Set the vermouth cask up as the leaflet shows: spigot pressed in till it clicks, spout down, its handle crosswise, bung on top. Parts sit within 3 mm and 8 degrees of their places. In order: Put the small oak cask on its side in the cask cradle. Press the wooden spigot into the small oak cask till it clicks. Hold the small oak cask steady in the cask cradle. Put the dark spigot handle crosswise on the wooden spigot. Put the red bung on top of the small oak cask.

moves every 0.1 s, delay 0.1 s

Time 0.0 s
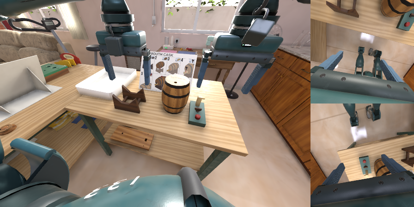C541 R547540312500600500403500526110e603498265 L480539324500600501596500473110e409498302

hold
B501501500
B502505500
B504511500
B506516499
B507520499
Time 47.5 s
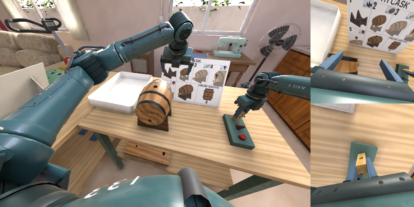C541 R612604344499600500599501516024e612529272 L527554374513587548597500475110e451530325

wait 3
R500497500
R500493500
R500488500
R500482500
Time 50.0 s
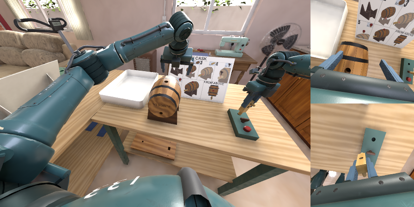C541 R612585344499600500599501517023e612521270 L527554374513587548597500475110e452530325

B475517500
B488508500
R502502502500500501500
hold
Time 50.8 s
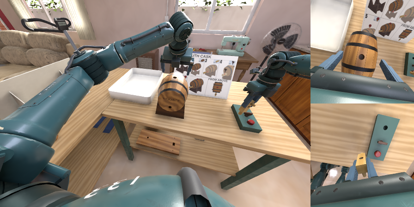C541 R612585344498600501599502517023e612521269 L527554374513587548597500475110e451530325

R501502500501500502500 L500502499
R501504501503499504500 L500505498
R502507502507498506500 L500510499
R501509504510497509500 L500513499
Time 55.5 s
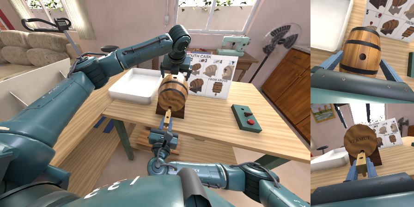C541 R514592331524500597597500476023e576594270 L527562374513587548597500475110e450534326

hold
R501500501 L501503501
R501499502 L501506502
R502498504 L501509503
R502498505 L501511503500499499500
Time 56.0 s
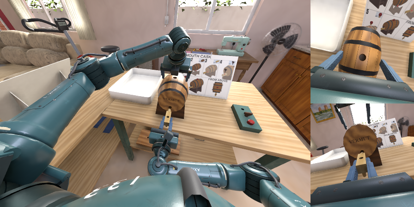C541 R515592332523500597597500477023e577593270 L527563374513587548597500475110e450535326

R502499505 L501512502
R502500505 L500510501
R502501505 L500511500
R501501504 L500512500
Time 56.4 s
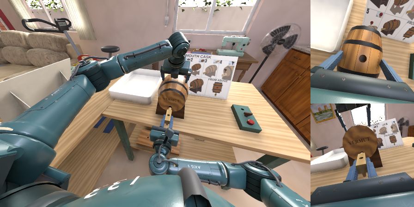C541 R516592334524500597597500476023e577593271 L527566376513586550597499476110e450537326

L500513500
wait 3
R501500502
R501501502
R501501502
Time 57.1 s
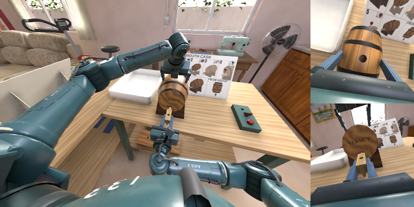C541 R516592335523500597597500477023e578593271 L527566376513585550597499476110e450537326

hold
hold
R500500503
R500500504
R501501505499500500500
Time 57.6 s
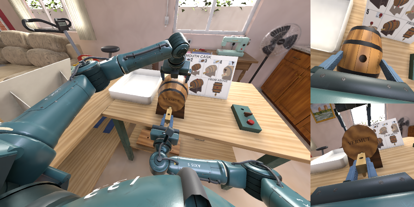C541 R516592335524500597597500476023e578592271 L527566376513585550597499476110e450537326

R501501505
R501501505
R501501504
hold
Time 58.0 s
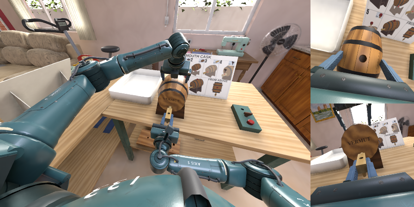C541 R516592337524501597597500476023e578592271 L527566376513585550597499476110e450537326

hold
hold
R501500503
R501500506
R502501509
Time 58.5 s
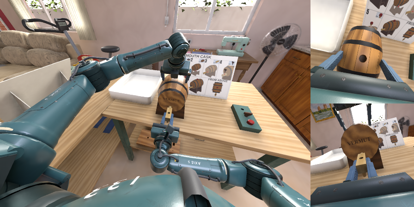C541 R517592338523501597597500477023e578592272 L527566376513585550597499476110e450537326

R503501511
R503501510
R502500509
R502500508
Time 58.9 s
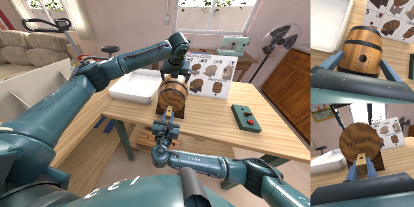C541 R517592341523501597597500477023e578591272 L527566376513585550597499476110e450537326

R503500510
R503500512
R503501512
hold
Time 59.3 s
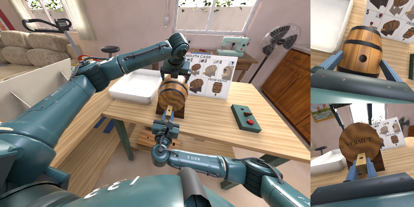C540 R517592342524500597597500476023e578591273 L527566376513585551597499476110e450537327

hold
R503500510
R502500507
R501500504
R501500500
R500500498
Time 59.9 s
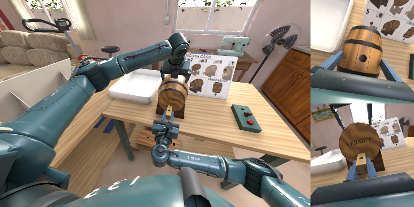C540 R517592342524500597597500476023e578591272 L527566376513585550597499476110e450537326

R499500496
hold
hold
R499500496499500500524
hold
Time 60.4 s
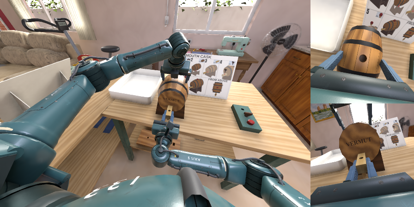C541 R517592341524500597597500476025e578591272 L527566375513586550597499476110e450537326

hold
hold
hold
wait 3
R499501497 L500511501
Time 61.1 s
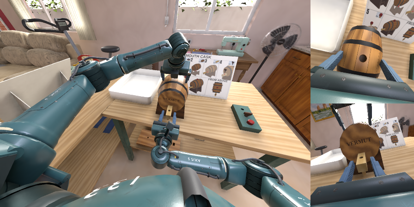C541 R517592340524501597597500476047e578591272 L527566376513586550597499476110e450537326

R498501492 L500508501
R498501485 L501501501
R499501479 L500493500
R506502474497500501500 L499481500
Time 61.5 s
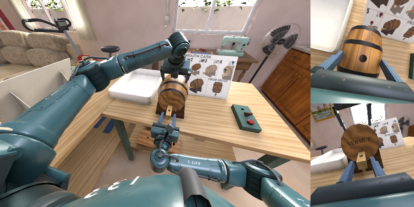C541 R516592336524501597597500476047e578592271 L527566375513586549597499476110e451537326

R515503471495500501503e514512481 L497473498
R528504476492501501500e524509477 L490475496e492486499
R539504485490502501500 L482481494e481489499
R545503496489502501500 L472487491
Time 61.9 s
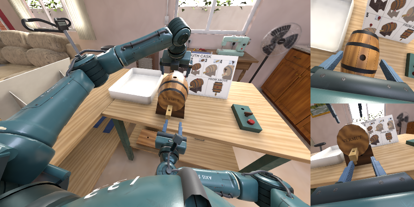C541 R523592325524509597597499476050e584596263 L525556374513587548597499475110e449532326

R547504505488502501503 L465492488
R547503513488502501500 L462494487
R546502519488502502500 L461495486
R545501522489502502500 L460496486
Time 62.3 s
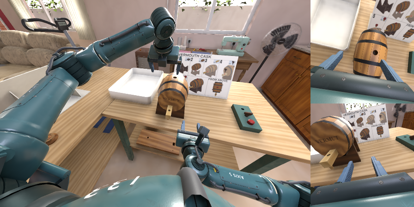C541 R543594326526526593597496474053e601590256 L511551370513586549597499475110e435531325

R546500522489502502504 L460496486
R546501521489501502500 L460496486
R546501520489501502500 L460495486e464501486
R547501518489501503500 L461495486e463498483
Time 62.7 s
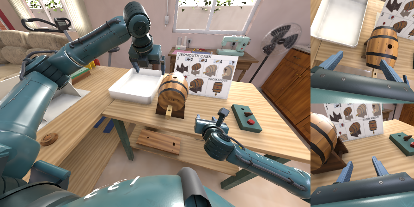C541 R564594336527542587596495473057e614580251 L493549363513586549597499475110e419533321

R548501515490501503504 L462495487e465501482
R548501513490501503500 L465496488e469502482
R548501512490501503500 L469497489e474501483
R549501510490500503500 L478497493e483501488
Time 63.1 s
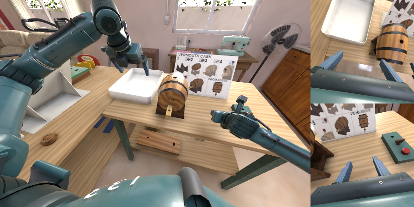C541 R585595343526557578596494473061e623570246 L477547358513586549597499475110e404533313

R550501508491500503504 L487499495
R550501507492500504500 L494500498
R549500507492500504500
R549501506493501504500
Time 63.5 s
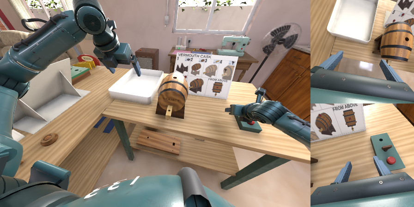C541 R606595347523568570596495473065e627562242 L470546355513586549597499475110e398533309

R547502505494501504503
R543504504494500504500
R538506504495500504500
R526507504497500502500
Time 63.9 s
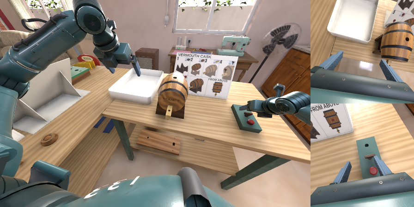C541 R627596350518576562596499473068e628558241 L470546355513586549597499476110e398533309

R516507504498500501500
R508506503
R502504502
R500502501
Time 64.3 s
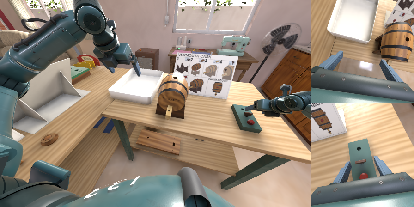C541 R636599352516579560596501473068e628558244 L470546355513586549597499476110e398533309

hold
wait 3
R500500499
hold
hold
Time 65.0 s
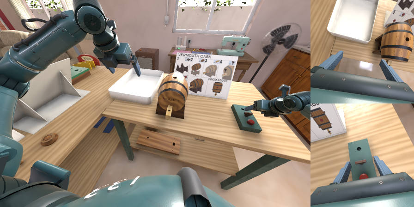C541 R636599352516579560596500473068e628559244 L470546355513586549597499476110e398533309

hold
R498502501
R496505503500499500495
R496512506
R497517507500499500492
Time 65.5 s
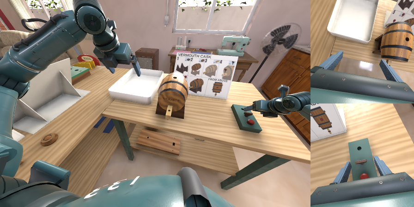C541 R635600352516579560596500474067e627559244 L470546355513586549597499476110e398533309

R498518507
R500516505
R500511503
R500506502
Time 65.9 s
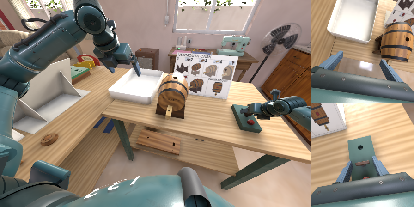C541 R634608355515579560597500475059e625562247 L470546355513586549597499476110e398533309

hold
hold
R500500500500500500460
R500500500500500500460
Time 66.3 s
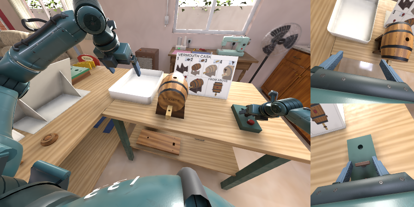C541 R634609356516579560597500475059e625563248 L470546355513586549597499476110e398533309

R500500500500500500460
R500500500500500500460
R500500500500500500460
hold
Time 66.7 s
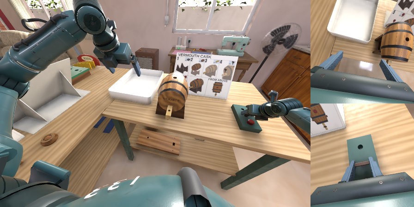C541 R634609356516579560597500475039e625563248 L470546355513586549597499476110e398533309

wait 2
R500498500
R500495500
R500490500
R500487499
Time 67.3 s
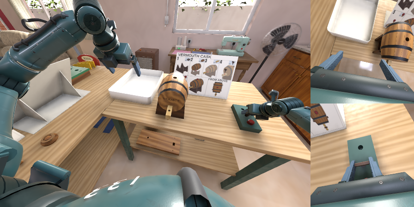C541 R634608356516579560597500475039e625562248 L470546355513586549597499476110e398533309

R501483499
R501480500
R500480501
R499483500
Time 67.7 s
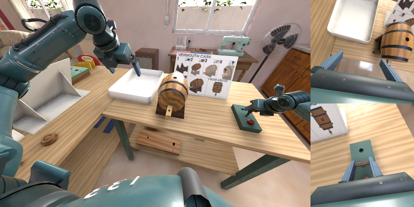C541 R634600356516579560597500474039e626560247 L470546355513586549597499476110e398533309

R500488500
R500494500
hold
hold
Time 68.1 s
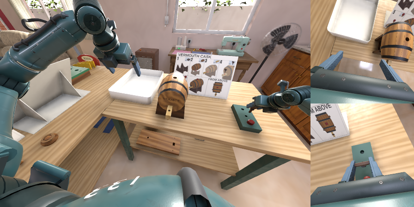C541 R634596356516579560597500475039e626558248 L470546355513586549597499476110e398533309

hold
R494498499500500501500
R487496497
R477493495498499501500
R467491493497499501500
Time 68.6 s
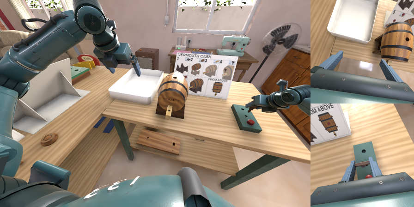C541 R631595355515579560597501475039e626558247 L470546355513586549597499476110e398533309

R458488493497499501500
R453486492497499501500
R451486492498499502500
R451487491498499502500
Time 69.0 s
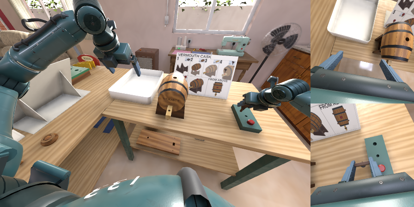C541 R614589352513581557597501476039e626557249 L470546355513586549597499476110e398533309

R452488490498499501500e495495513
R452488488498499501500
R451488487498499501500
R452489486498499501500
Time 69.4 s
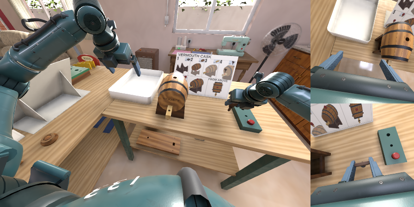C541 R592584347511583555597503477039e624555254 L470546355513586549597499476110e398533309

R453489485498499501500
R453489485
R453490484500499500500
R452490485500498500500
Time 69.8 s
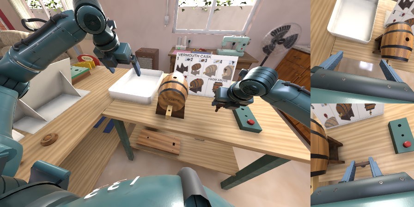C541 R571579340509584553598503479039e619555262 L470546355513586549597499476110e398533309

R452491487500499499500
R451493490501499499500
R451493495502500499500
R451493500502501499500e468484530
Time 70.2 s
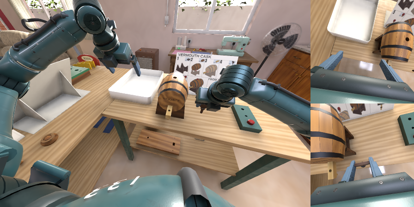C541 R550575334509584554598502480039e609554274 L470546355513586549597499476110e398533309

R452494507503501499500e464478529
R454497513503501499500e461476526
R459500516503502498500e461482522
R467502517504502498500
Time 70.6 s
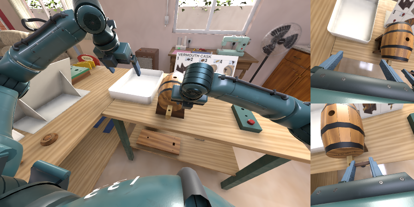C541 R528573336512581557598501479039e593545286 L470546355513586549597499476110e399533309

R477505514
R487506509502501500500
R495506504
R498504501
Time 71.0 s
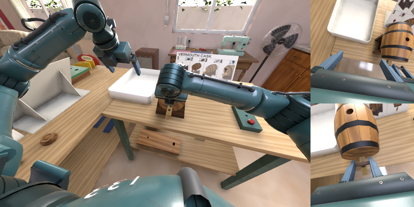C541 R518574342515579560597500476039e581543291 L470545355513586549597499476110e399533309

hold
hold
hold
R501501500
R501503500
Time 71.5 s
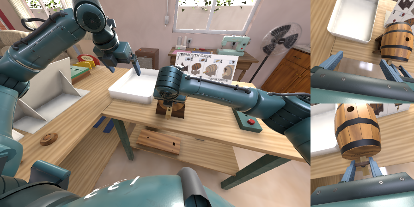C541 R517575342515579560597500476039e581544292 L470545355513586549597499476110e399533309

R500505500
R500507499499499501500
R500508499
R500508499
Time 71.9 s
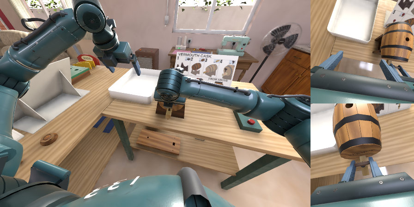C541 R517577342514579559597501477039e582545291 L470545355513586549597499476110e399533309

R499507500
R499506500
R500504500
R500503500
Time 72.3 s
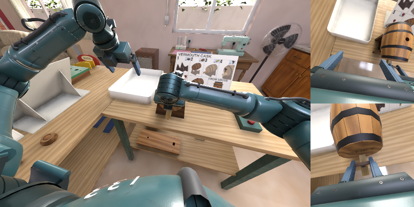C541 R517580342514579559597501477039e582547291 L470545355513586549597499476110e399533309

hold
hold
hold
R500502500
R500506500
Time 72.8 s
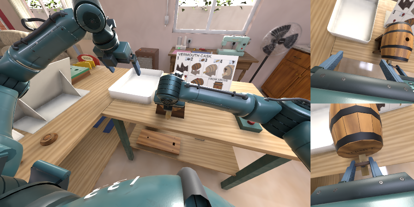C541 R517581342514579559597501477039e582547291 L470545355513586549597499476110e399533309

R500509500
R500511500
R500509500
R500505500
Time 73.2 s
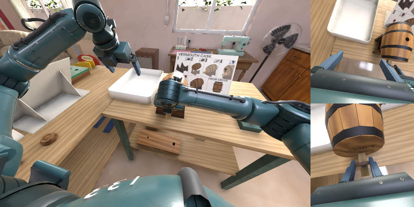C541 R517585342514579559597501477039e582549291 L470545355513586549597499476110e399533309

hold
hold
R500504500499500500524
hold
L500500500
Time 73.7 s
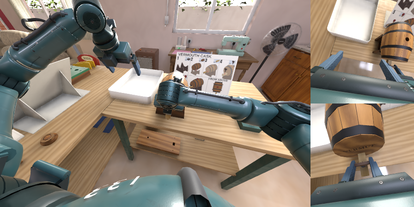C541 R517585342514579559597501477042e582550291 L470545355513586549597499476110e399533309

R500499500
hold
hold
hold
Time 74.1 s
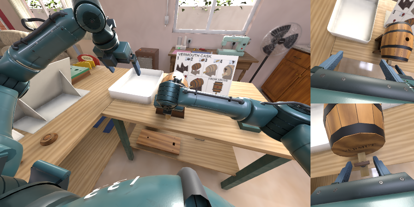C541 R517586342514579559597501477063e582550291 L470545355513586549597499476110e399533309

hold
R500497499
R500492497
R501486495
R504480493
R513478490499499501500
